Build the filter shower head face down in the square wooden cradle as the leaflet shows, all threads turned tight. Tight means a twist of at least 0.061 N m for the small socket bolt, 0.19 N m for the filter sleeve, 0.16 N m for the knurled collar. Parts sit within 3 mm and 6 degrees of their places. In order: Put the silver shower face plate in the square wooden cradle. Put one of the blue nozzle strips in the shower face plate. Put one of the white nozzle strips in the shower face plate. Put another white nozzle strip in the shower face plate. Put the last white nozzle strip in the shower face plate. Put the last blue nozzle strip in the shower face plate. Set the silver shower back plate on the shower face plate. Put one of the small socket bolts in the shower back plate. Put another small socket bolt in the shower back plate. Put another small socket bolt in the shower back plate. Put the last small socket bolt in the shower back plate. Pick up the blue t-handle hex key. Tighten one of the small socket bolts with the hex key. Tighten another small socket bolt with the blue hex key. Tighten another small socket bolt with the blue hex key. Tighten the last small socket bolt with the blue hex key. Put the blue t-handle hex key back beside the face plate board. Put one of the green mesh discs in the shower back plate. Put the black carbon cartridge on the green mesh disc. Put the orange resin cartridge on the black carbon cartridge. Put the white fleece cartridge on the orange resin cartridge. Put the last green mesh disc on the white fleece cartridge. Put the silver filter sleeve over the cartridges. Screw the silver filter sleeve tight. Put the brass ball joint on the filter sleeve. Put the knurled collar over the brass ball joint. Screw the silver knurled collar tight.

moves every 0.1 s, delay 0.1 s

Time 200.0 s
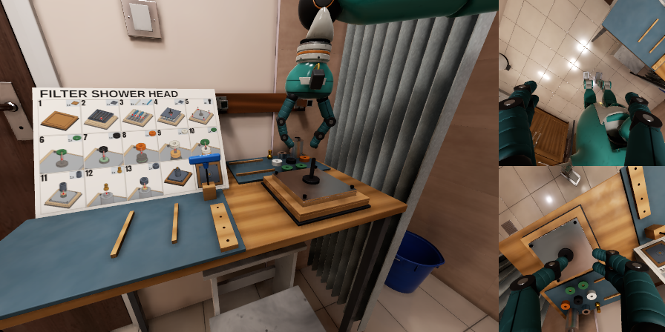C522 R527528346499600501400499503036t500470646i512523647m488523647e601466325 L426469225500600500562500578126t500575645i512426647m488426647e405434157 E448522

R482501500500481501500t500506499i500498499m500497499
R482500500500481500500t500506499i500497499m500497499
R483501500500481500500t500501500i500501500m500501500
R482501501501481500500t500501501i500503501
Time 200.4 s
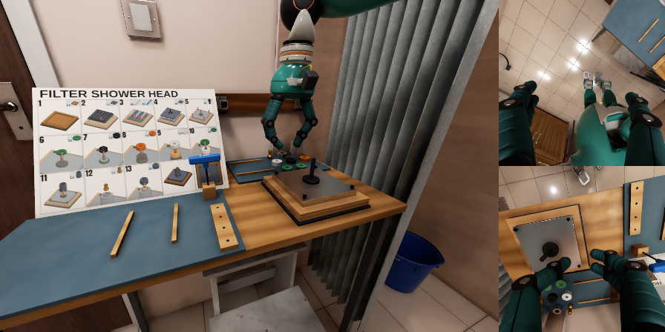C522 R520528346499600501403499475027t500476645i512520646m488520646e592453327 L426469225500600500562500578126t500575645i512426647m488426647e405434157 E448522

R482501501501481500500i500503501
R483501501500482500500e476479500
R483501501500482501500m500501500
R483501501500481501500
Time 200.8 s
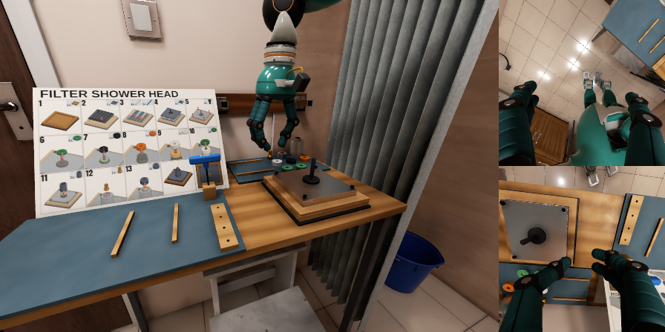C522 R512529346499600501414499449029t500476646i512523647m488522646e580440327 L426469225500600500562500578126t500575645i512426647m488426647e406434157 E448522

R482500501500480500500
R482500501500481500500
R482501501501481500500
R483501501501481500500
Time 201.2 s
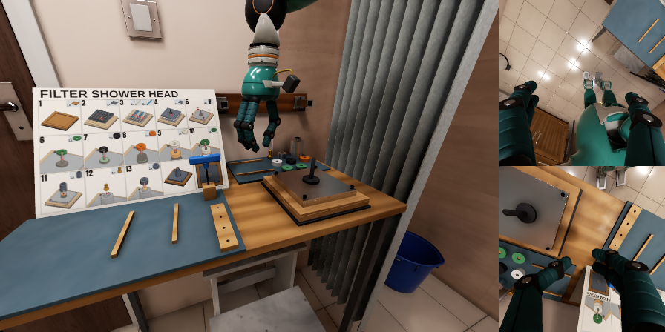C522 R504529347499600500432499426029t500476646i512523647m488523646e570436328 L426469225500600500562500578126t500575645i512426647m488426647e406434157 E448522

R482500501500481500500
R482501501500481500500
R483501501501481500500
R483501501501481501500
